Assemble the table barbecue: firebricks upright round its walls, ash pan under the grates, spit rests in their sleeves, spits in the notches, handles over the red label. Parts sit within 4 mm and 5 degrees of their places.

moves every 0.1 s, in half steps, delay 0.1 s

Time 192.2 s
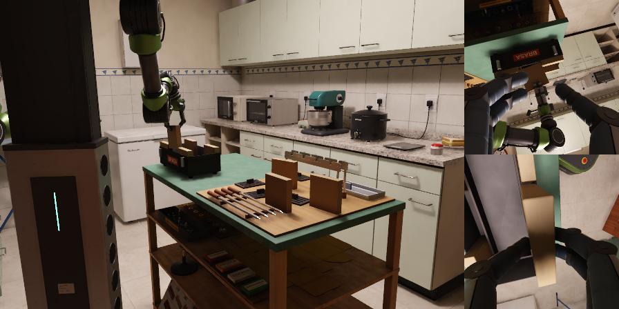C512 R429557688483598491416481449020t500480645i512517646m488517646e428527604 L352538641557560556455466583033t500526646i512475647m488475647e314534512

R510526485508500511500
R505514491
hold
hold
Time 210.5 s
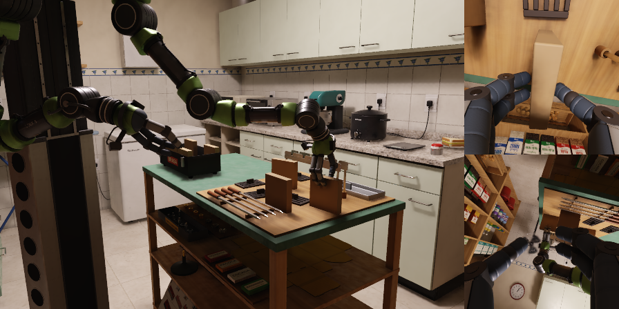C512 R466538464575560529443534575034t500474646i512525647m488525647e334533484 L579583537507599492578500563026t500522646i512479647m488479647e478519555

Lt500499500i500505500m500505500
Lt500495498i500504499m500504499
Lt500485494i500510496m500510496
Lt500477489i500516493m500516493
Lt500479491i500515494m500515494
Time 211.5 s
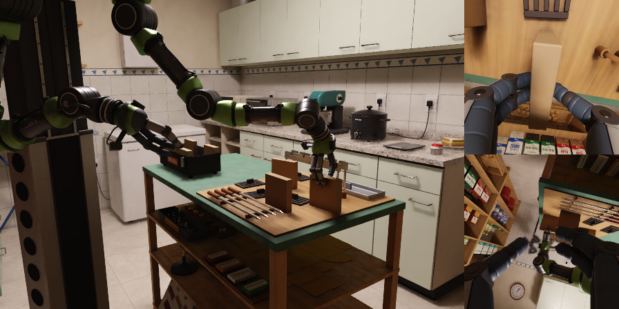C512 R466538464575560529443534575034t500474646i512525647m488525647e333533484 L579582537506599492578500563019t500519645i512482646m488482646e478519555

L498374499
L496360500
L496356500
L496356500
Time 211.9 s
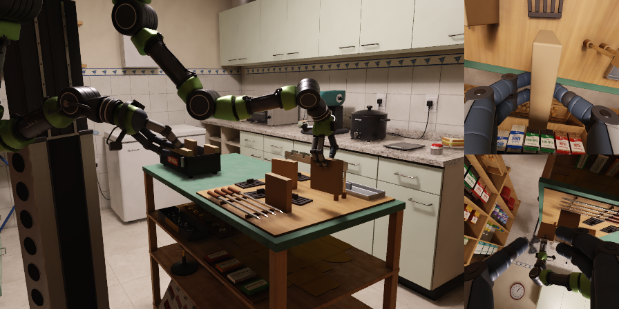C512 R466538464575560529443534575034t500474646i512525647m488525647e333533485 L579564537507599492578500563019t500518644i512482646m488482646e478519555

L492364511500496500500
L481380533500490500500
L463410562501484503500
L446446591501476503500
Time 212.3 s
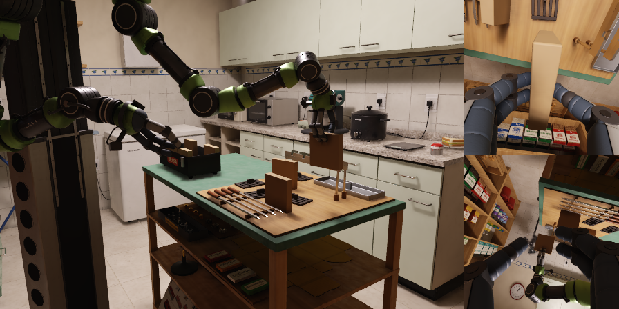C512 R466539464575560529443534575034t500474646i512525647m488525647e333533485 L577545539507599492576500565019t500518644i512482646m488482646e481517555

L430474612503470504500
L425492623503466504500
L421498626503464504500
L419500625503464504500
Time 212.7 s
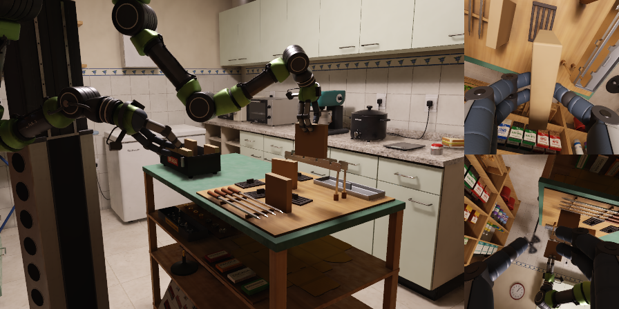C512 R466538464575560529443534575034t500474646i512525647m488525647e333533485 L568541556507600494565500576019t500518644i512482646m488482646e477521560

L416500623502464505500
L412498621502464505500
L410498620502464505500
L407498618501464503500
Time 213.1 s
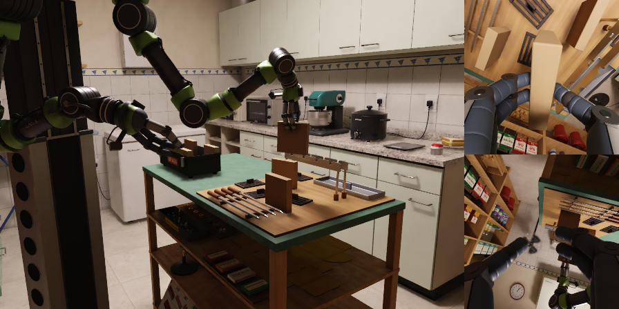C512 R466538464575560529443534575034t500474646i512525647m488525647e334533485 L555541576506600496549501587019t500518644i512482646m488482646e469527568

L405500617503464504500
L401500616503464504500
L401500613502464505500
L399498612500464504500
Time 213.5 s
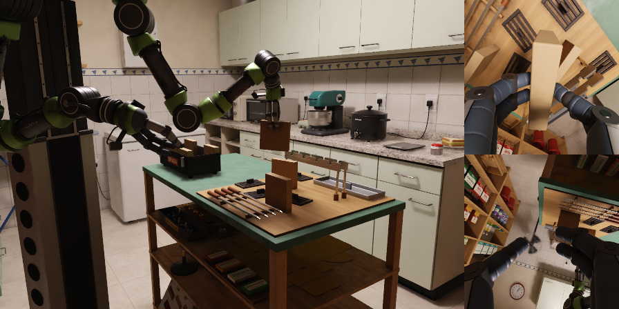C512 R466538464575560529443534575034t500474646i512525647m488525647e334533484 L541542594505600497532501595019t500518644i512482646m488482646e461532574

L397498611500464504500
L396500608500464504500
L393500606500464504500
L392500604500464504500
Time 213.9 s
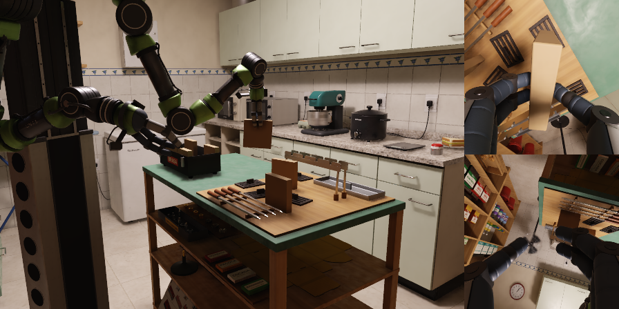C512 R466538464575560529443534575034t500474646i512525647m488525647e334533484 L526542612503600497513502599019t500518644i512482646m488482646e453535579

L388498602502462505500
L389498600502462505500
L387498597500462504500t500479491i500518492m500518492
L385498596500462504500
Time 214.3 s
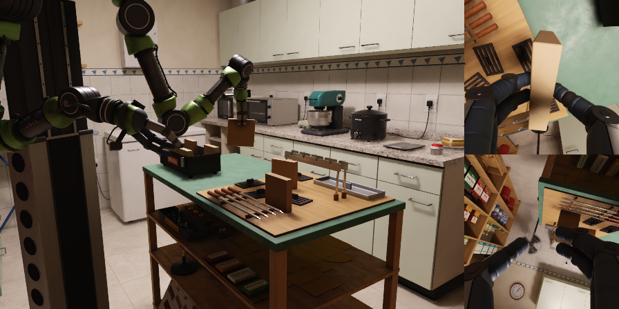C512 R466538464575560529443534575034t500474646i512525647m488525647e334534484 L509543628502600498492502600019t500518644i512482646m488482646e446537583

L383498595500462504500
L381500594500462504500
L380498591500462504500
L378498587498460504500
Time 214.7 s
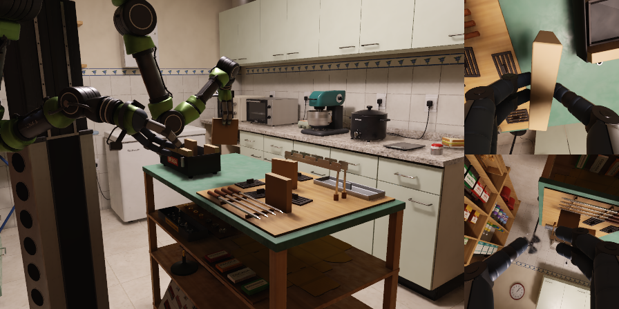C512 R466538464575560529443534575034t500474646i512525647m488525647e334534484 L492544643500600497472503596019t500519645i512483646m488482646e441538587

L377498585498460504500
L377500585497460505500
L396500570498466504500
L431498545
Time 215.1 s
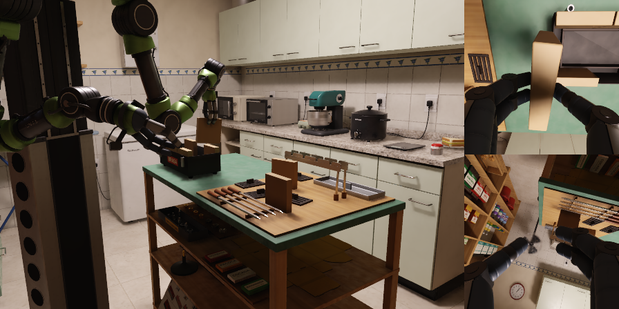C512 R466538464575560529443534575034t500474646i512525647m488525647e334534484 L473544657499600495452504588019t500519645i512483646m488483646e436538591

L465496520
L488494505501496503500
L496494500
hold
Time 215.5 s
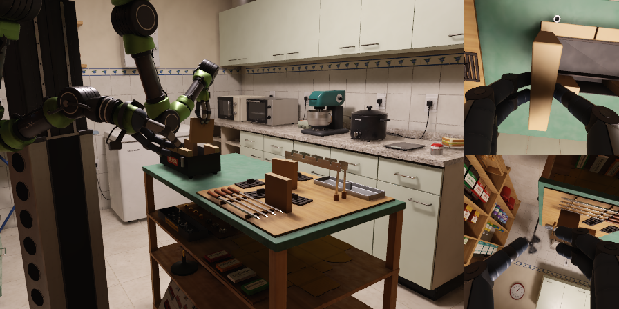C512 R466538464575560529443534575034t500474646i512525647m488525647e334534484 L467545662499600495446504584019t500519645i512483646m488483646e435538593

hold
L503512504501500503500
L507526508502500505500
L507536508
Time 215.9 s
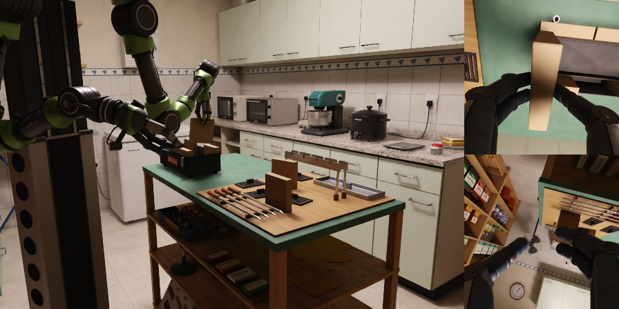C512 R466538464575560529443534575034t500474646i512525647m488525647e334534484 L467546662498600495446503584019t500519645i512483646m488483646e435538593

L506534505
L505530503
L504528502501502498500
L494530499503500490500
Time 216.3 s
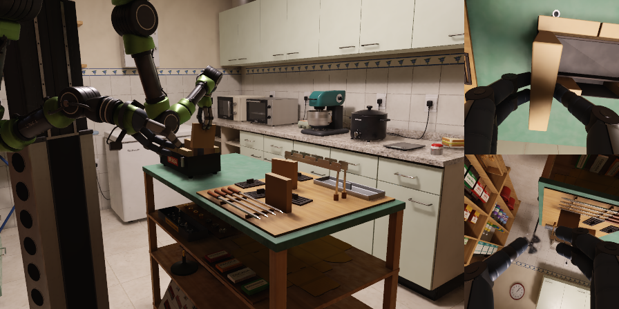C512 R466538464575560529443534575034t500474646i512525647m488525647e334534484 L469552663496600496446501584019t500519645i512483646m488483646e435538592

L482534495507500483500
L478538491506500480500
L477540488506500480500
L483550489502500483500
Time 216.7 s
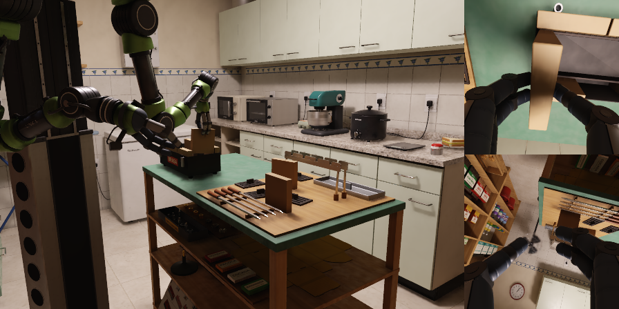C512 R466538464575560529443534575034t500474646i512525647m488525647e334534484 L467558663503600498446504584019t500519645i512483646m488483646e430540587

L489558490
L495568493
L497570492502500496500
L499564493504500500500
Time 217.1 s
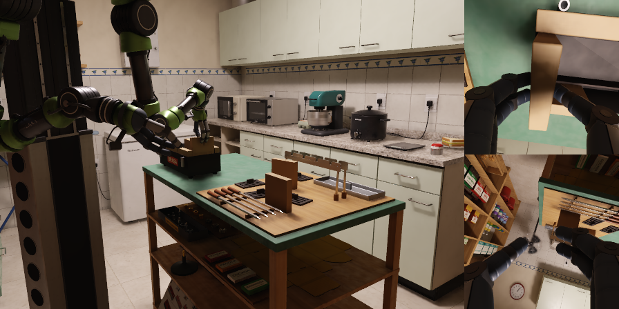C512 R466538464575560529443534575034t500474646i512525647m488525647e334534484 L466568662509600498446507584019t500519645i512483646m488483646e425541581

L499556493506500501500
L501546494507500504500
L501538494507500504500
L500524496
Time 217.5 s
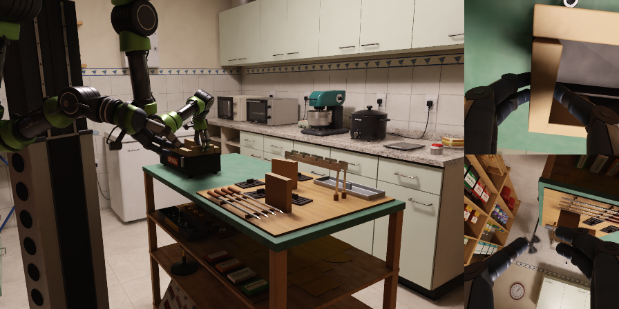C512 R466538464575560529443534575034t500474646i512525647m488525647e334534484 L466578661508600501446504584019t500519645i512483646m488483646e423541577

hold
hold
hold
L499500497t500484494i500514495m500514495
Lt500494498i500505498m500505498
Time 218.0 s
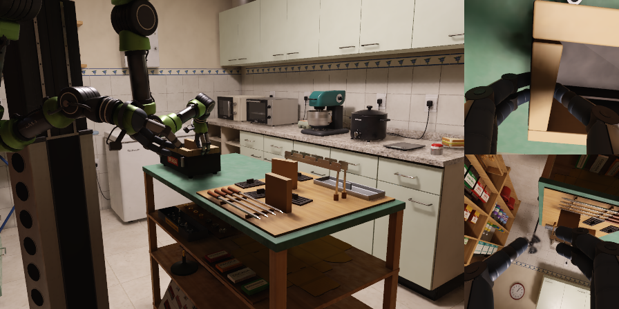C512 R466538464575560529443534575034t500474646i512525647m488525647e334534484 L466580661508600503446502584019t500519645i512483646m488483646e422541576

Lt500501500i500499500m500499500
Lt500502500i500498500m500498500
L498500499t500503500i500497500m500497500
Lt500503500i500496500m500496500
Li500497500m500497500
